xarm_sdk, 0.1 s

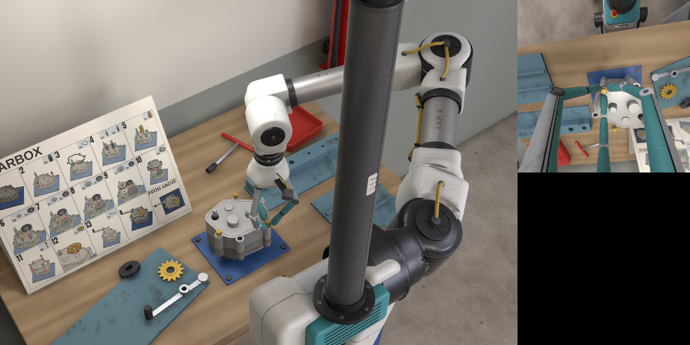R 396 -146 123, 0 0 -100, 58 82 -1, 15, tips 0 -13 199, 12 6 200, -12 7 200. Base. Camera -408 406 1342, 56 -37 -74, -54 -84 1
arm.set_servo_cartesian([395.8, -146.4, 123.3, -179.7, 0.0, 144.6])
arm.set_gripper_position(71)
arm.move_thumb(0.0, -13.5, 199.1)
arm.move_index(12.2, 6.3, 199.6)
arm.move_middle(-12.1, 7.2, 199.6)
base.move(0.0, 0.0, 0.0)

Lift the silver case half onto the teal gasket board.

arm.set_servo_cartesian([397.0, -145.2, 147.2, -179.7, -0.1, 142.1])
arm.set_gripper_position(75)
arm.move_thumb(0.0, -13.9, 199.1)
arm.move_index(12.3, 6.5, 199.6)
arm.move_middle(-11.7, 7.1, 199.6)
base.move(0.0, 0.2, 0.0)
